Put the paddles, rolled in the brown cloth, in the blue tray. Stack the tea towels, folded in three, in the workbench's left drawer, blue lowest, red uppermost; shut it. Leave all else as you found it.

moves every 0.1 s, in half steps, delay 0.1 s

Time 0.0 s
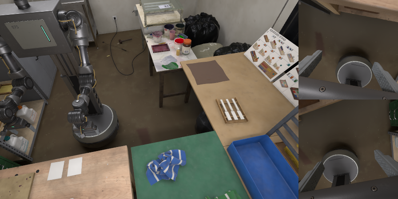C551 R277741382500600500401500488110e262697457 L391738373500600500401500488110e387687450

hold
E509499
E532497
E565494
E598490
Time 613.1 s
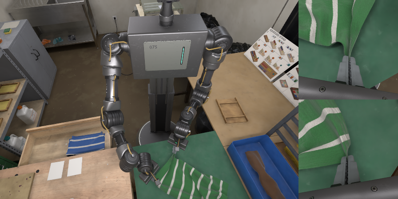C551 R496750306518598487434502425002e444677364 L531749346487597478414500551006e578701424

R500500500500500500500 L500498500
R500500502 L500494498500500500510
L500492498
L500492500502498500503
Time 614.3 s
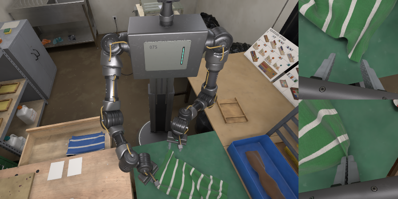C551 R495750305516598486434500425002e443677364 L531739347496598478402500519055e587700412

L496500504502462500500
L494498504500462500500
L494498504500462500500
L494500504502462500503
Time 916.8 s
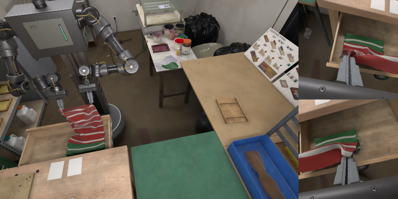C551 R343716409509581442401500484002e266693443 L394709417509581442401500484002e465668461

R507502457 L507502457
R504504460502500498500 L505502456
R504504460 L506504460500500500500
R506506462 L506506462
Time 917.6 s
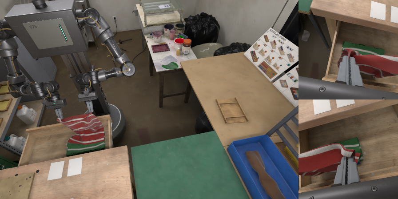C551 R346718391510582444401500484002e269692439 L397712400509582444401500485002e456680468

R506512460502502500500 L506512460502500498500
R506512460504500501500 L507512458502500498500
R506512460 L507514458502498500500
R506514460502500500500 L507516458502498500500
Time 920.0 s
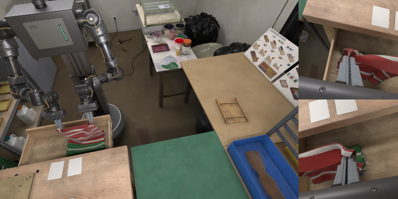C551 R348723376509584447401500484002e275690434 L399717384508584447401500484002e430693474

R496466518486500497500 L494462517486500497500
R496460522484500499500 L496456522482500496500
R496460522484500499500 L495458524484502499500
R496460522484500497500 L493458523486502499500e587412432
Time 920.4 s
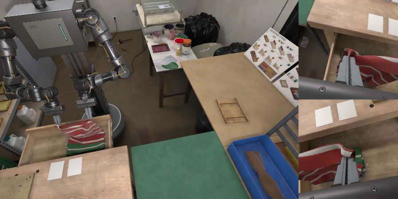C551 R348716380510579439401500484002e270687430 L399710388510578438401500484002e446686468

R494462519484500497500 L494458521486500497500e575398424
R497466505488500500500e498486481 L500462510490500498500e546422446
R499466494492500500500e506496493 L500464498492500500500
R502468490494502499500e506496493 L501466494494500501500
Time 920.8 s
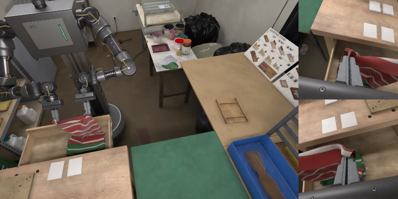C551 R347708382511572431401500484002e266682423 L398701391511572431401500484002e461666453

R502464488492502498500e505490487 L504464489492500498500
R502466488490500498500e505490487 L502466488492500498500
R502466488492500498500e503490486 L503466486492500498500
R501466486492500498500e503490486 L500466488492500498500
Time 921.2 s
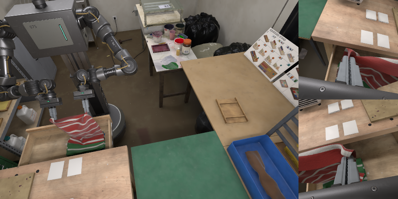C551 R347701380512567427401500484002e267681421 L399694388512567427401500484002e464659449

R500468488492500500500e504492489 L502468488492500498500
R503468486e506494491 L503468486
R503470484496500499500e509500498 L503472484498500500500
R503472484e508502500 L503474484
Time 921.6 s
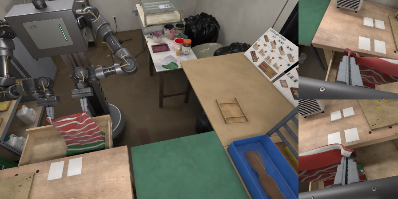C551 R348693376512564424401500484002e269679419 L399686385512564424401500484002e464655446

R502474482 L504472482496500499500
R502472482498502500500 L502472482
R503472484 L502470482496500499500
R503472484496500499500 L503472484
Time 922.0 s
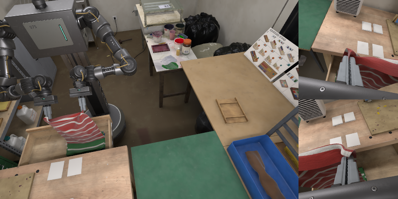C551 R349687373512563423401500484002e271680419 L400680381512563423401500484002e463656445

R501476484 L504474482
R502484482 L502486482498500500500
R502494482 L502494482
R504498480 L504498480
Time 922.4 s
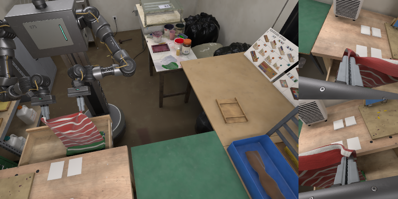C551 R349684369513562423401500484002e272679418 L400677377512562422401500484002e461657444

R504500480 L504500480
R504500482 L502500482
R501500484 L504500482
R502498482 L504500482
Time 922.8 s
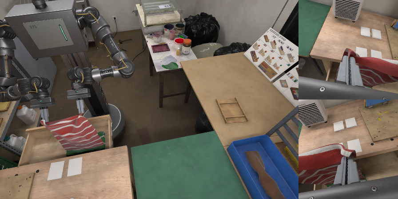C551 R350684365513562423401500484002e273678417 L401677373512562422401500484002e459661445

R502498482 L502500482
R504500482 L504498482
R504500482 L504498482
R504500482 L504500482
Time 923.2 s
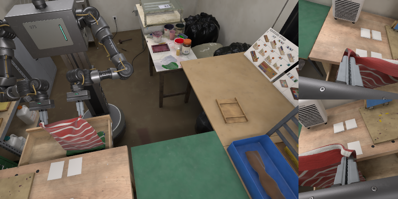C551 R351684361513562422401500484002e273677415 L402676369512562422401500484002e454667447

R501500484 L504500482
R500498490 L502500488
hold
hold
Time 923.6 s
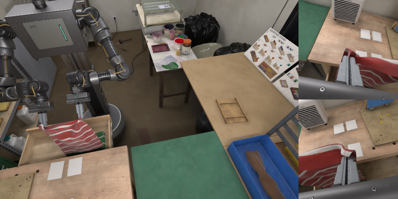C551 R351684358513562423401500484002e274676414 L402677367512562422401500484002e450670447

hold
hold
hold
hold
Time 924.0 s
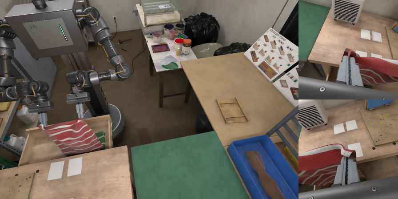C551 R351684358513562423401500484002e274676414 L402677367512562422401500484002e450669447

hold
hold
hold
hold
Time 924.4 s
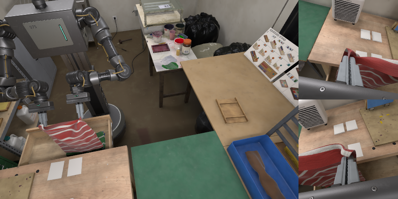C551 R351684358513562423401500484002e274676414 L402677367512562422401500484002e450669447

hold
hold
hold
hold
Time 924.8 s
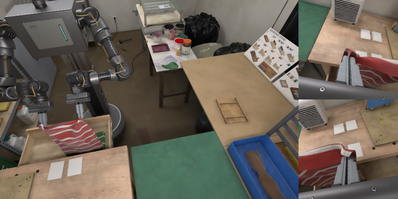C551 R351684358513562423401500484002e274676414 L402677367512562422401500484002e450669447

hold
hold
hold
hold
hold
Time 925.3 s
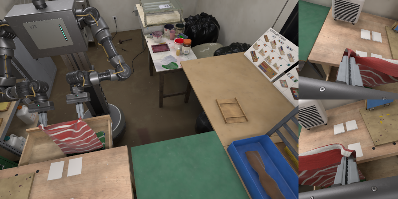C551 R351684358513562423401500484002e274676414 L402677367512562422401500484002e450669447

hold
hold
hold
R500506502 L502506502
R499514504 L501512504
